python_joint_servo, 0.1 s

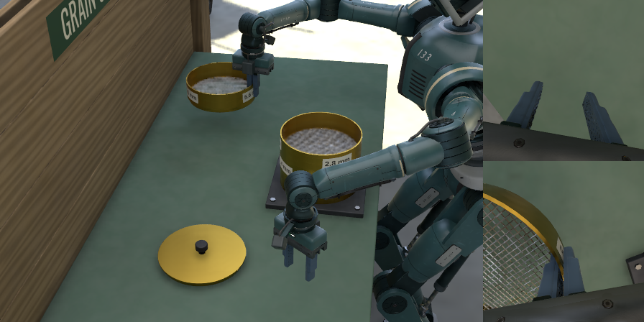R joints 93 27 -86 73 -89 95 -22, 556 -146 128, 0 1 -100, -93 36 1, 3. L joints -48 114 27 72 -67 74 -141, 447 559 86, 0 0 -100, 71 -71 0, 52. Torso joints 370. Base. Camera 508 1720 1156, 4 -83 -56, -100 -3 -2
right.servo_j([1.615, 0.464, -1.507, 1.271, -1.550, 1.661, -0.388])
right.gripper.move(0.003)
left.servo_j([-0.838, 1.982, 0.479, 1.260, -1.171, 1.294, -2.468])
left.gripper.move(0.052)
torso.move(0.370)
base.move(0.000, 0.000, 0.000)

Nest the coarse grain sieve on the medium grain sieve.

right.servo_j([1.657, 0.444, -1.478, 1.402, -1.516, 1.703, -0.316])
right.gripper.move(0.000)
left.servo_j([-0.837, 1.981, 0.478, 1.260, -1.172, 1.293, -2.469])
